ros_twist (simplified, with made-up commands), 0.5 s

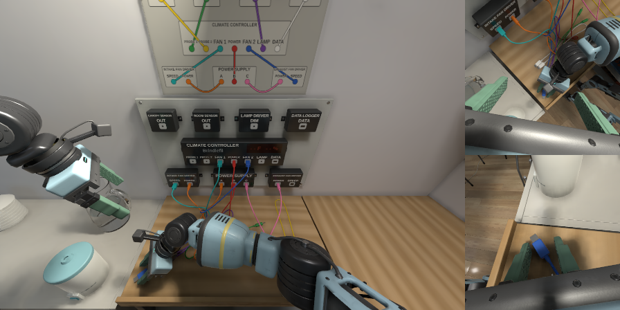R 378 275 16, -23 64 -73, 94 34 0, 38. L 429 267 302, 22 -30 -93, -81 -58 -1, 110. Base. Head 0 34. Camera 178 0 580, 83 0 -55, 0 -100 0

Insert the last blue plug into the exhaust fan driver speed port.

right_twist: {linear: {x: 0.005, y: -0.009, z: 0.008}, angular: {x: 0.01, y: -0.01, z: 0.00}}
right_gripper: {position: 0.000}
left_twist: {linear: {x: 0.000, y: 0.000, z: 0.000}, angular: {x: 0.00, y: 0.00, z: 0.00}}
left_gripper: {position: 0.110}
cmd_vel: {linear: {x: 0.000, y: 0.000}, angular: {z: 0.000}}
head: {pan: 0.00, tilt: 0.00}
